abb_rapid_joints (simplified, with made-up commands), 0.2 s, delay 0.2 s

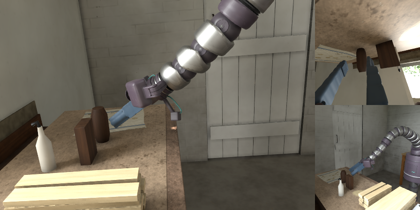R joints 14 22 1 18 11 -5 -9, 860 -234 87, 77 -25 -58, 31 95 0, 71. Torso joints 234. Camera 693 523 367, 5 -95 -30, -100 -2 -8
MoveAbsJ [13.8,22.0,0.8,18.2,10.8,-4.6,-9.5], v10, fine, tool0;
g_MoveTo 70.7;
Set_torso [233.8];

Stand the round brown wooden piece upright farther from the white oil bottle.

MoveAbsJ [9.5,25.8,4.1,13.2,16.9,-1.8,-18.2], v200, fine, tool0;
